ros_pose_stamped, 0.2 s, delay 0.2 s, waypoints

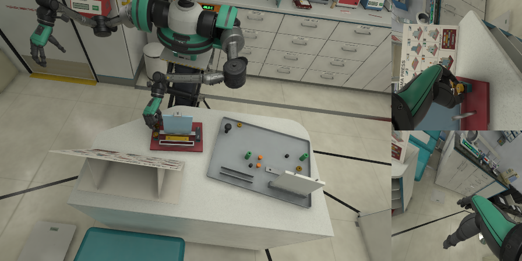R 399 -521 221, -1 0 -100, 98 -20 -1, 96, tips 15 -12 123, 21 106 124, 4 106 125, -13 107 122, -28 104 102. L 506 12 55, 31 46 -83, -86 52 -3, 15, tips 15 -26 124, 15 -67 125, 6 -43 74, -10 -40 66, -21 -39 59. Base. Camera 1013 278 868, -55 -8 -83, -26 96 8
right_pose: {position: {x: 0.3990, y: -0.5214, z: 0.2215}, orientation: {x: -0.774, y: -0.633, z: 0.005, w: 0.002}}
right_gripper: {position: 0.0960}
right_thumb: {thumb_x: 0.0150, thumb_y: -0.0121, thumb_z: 0.1231}
right_index: {index_x: 0.0211, index_y: 0.1057, index_z: 0.1242}
right_middle: {middle_x: 0.0040, middle_y: 0.1063, middle_z: 0.1253}
right_ring: {ring_x: -0.0125, ring_y: 0.1067, ring_z: 0.1216}
right_little: {little_x: -0.0281, little_y: 0.1044, little_z: 0.1022}
left_pose: {position: {x: 0.5055, y: 0.0118, z: 0.0551}, orientation: {x: -0.474, y: 0.831, z: 0.130, w: 0.260}}
left_gripper: {position: 0.0147}
left_thumb: {thumb_x: 0.0149, thumb_y: -0.0258, thumb_z: 0.1241}
left_index: {index_x: 0.0154, index_y: -0.0675, index_z: 0.1251}
left_middle: {middle_x: 0.0059, middle_y: -0.0435, middle_z: 0.0736}
left_ring: {ring_x: -0.0097, ring_y: -0.0400, ring_z: 0.0657}
left_little: {little_x: -0.0209, little_y: -0.0395, little_z: 0.0594}
base: {forward: 0.0000, left: 0.0000, turn_left: 0.000}

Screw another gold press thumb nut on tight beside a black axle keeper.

right_pose: {position: {x: 0.3988, y: -0.5208, z: 0.2215}, orientation: {x: -0.772, y: -0.636, z: 0.008, w: 0.002}}
right_thumb: {thumb_x: 0.0149, thumb_y: -0.0120, thumb_z: 0.1231}
left_pose: {position: {x: 0.4970, y: 0.0261, z: 0.0554}, orientation: {x: -0.476, y: 0.831, z: 0.129, w: 0.258}}
left_gripper: {position: 0.0000}
left_thumb: {thumb_x: 0.0163, thumb_y: -0.0426, thumb_z: 0.1202}
left_index: {index_x: 0.0168, index_y: -0.0520, index_z: 0.1211}
left_middle: {middle_x: 0.0060, middle_y: -0.0434, middle_z: 0.0697}
left_ring: {ring_x: -0.0097, ring_y: -0.0404, ring_z: 0.0620}
left_little: {little_x: -0.0210, little_y: -0.0393, little_z: 0.0555}
base: {forward: 0.0001, left: 0.0000, turn_left: 0.000}
